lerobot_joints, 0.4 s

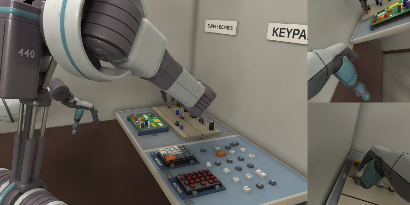R joints 71 7 -65 75 14 -89 100, 836 98 68, 15 19 -97, 77 -64 -1, 11, tips 21 36 153, 23 80 155, 9 55 93. L joints -14 36 6 135 20 -65 22, 425 339 -14, 5 2 -100, -100 2 -5, 119, tips 21 14 152, 30 -130 154, 6 -130 154. Torso joints 534. Base. Camera -410 -621 528, 79 52 -32, 56 -83 2
{"right_j1.pos": 70.9, "right_j2.pos": 7.5, "right_j3.pos": -65.2, "right_j4.pos": 74.9, "right_j5.pos": 14.3, "right_j6.pos": -89.2, "right_j7.pos": 99.6, "right_grip.pos": 9, "right_thumb_x.pos": 21.3, "right_thumb_y.pos": 36.4, "right_thumb_z.pos": 152.8, "right_index_x.pos": 23.2, "right_index_y.pos": 80.3, "right_index_z.pos": 154.8, "right_middle_x.pos": 8.8, "right_middle_y.pos": 54.8, "right_middle_z.pos": 92.7, "left_j1.pos": -13.6, "left_j2.pos": 36.5, "left_j3.pos": 6.0, "left_j4.pos": 134.7, "left_j5.pos": 20.4, "left_j6.pos": -64.6, "left_j7.pos": 21.9, "left_grip.pos": 100, "left_thumb_x.pos": 21.4, "left_thumb_y.pos": 13.5, "left_thumb_z.pos": 151.9, "left_index_x.pos": 30.0, "left_index_y.pos": -129.6, "left_index_z.pos": 153.6, "left_middle_x.pos": 5.8, "left_middle_y.pos": -130.1, "left_middle_z.pos": 154.5, "t1.pos": 533.7, "forward.pos": 0.0, "left.pos": 0.0, "turn_left.pos": 0.0}

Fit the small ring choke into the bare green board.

{"right_j1.pos": 70.7, "right_j2.pos": 7.3, "right_j3.pos": -65.3, "right_j4.pos": 74.5, "right_j5.pos": 13.7, "right_j6.pos": -89.0, "right_j7.pos": 100.2, "right_grip.pos": 9, "right_thumb_x.pos": 21.4, "right_thumb_y.pos": 36.2, "right_thumb_z.pos": 152.8, "right_index_x.pos": 23.2, "right_index_y.pos": 80.2, "right_index_z.pos": 154.8, "right_middle_x.pos": 8.8, "right_middle_y.pos": 54.8, "right_middle_z.pos": 92.9, "left_j1.pos": -13.7, "left_j2.pos": 36.5, "left_j3.pos": 6.0, "left_j4.pos": 134.6, "left_j5.pos": 20.4, "left_j6.pos": -64.5, "left_j7.pos": 21.9, "left_grip.pos": 100, "left_thumb_x.pos": 21.3, "left_thumb_y.pos": 13.5, "left_thumb_z.pos": 151.9, "left_index_x.pos": 30.0, "left_index_y.pos": -129.6, "left_index_z.pos": 153.6, "left_middle_x.pos": 5.8, "left_middle_y.pos": -130.1, "left_middle_z.pos": 154.5, "t1.pos": 533.7, "forward.pos": 0.0, "left.pos": 0.0, "turn_left.pos": 0.0}
